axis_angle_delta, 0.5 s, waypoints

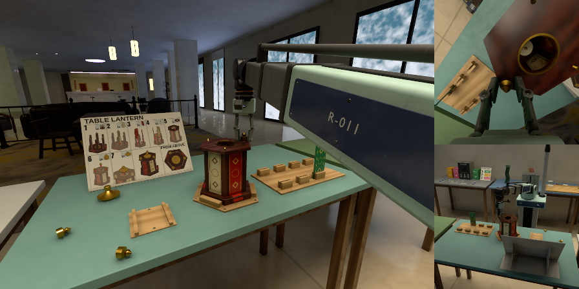R 691 -178 203, 0 0 -100, 67 75 0, 33. Camera 102 209 365, 87 -42 -26, -43 -90 -2

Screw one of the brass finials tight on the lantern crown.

position: 0.0 0.0 0.0; rotation: 0.00 0.00 -1.00 21.1; gripper: 1.8
